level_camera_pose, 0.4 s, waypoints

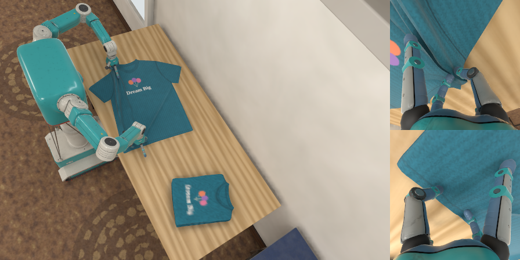R -88 1678 749, 0 100 0, 86 0 51, 59, tips 0 -37 123, 92 0 113, 0 35 122, -96 0 108. L -312 1643 1303, 1 100 -1, -86 0 -51, 2, tips 0 6 123, 84 0 118, 0 -10 122, -75 0 121. Base. Camera 1691, 15 88 46, 99 -16 0
R478920437500600500586500551059t500500500i500500500m500500500r500500500 L422911576501600499414500449002t500500500i500500500m500500500r500500500 B500500500

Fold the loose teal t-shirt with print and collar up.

R478921437500600500586500551049t500506500i505500496m500495501 L422911576501600499414500449000t500484490i501500500m500524484
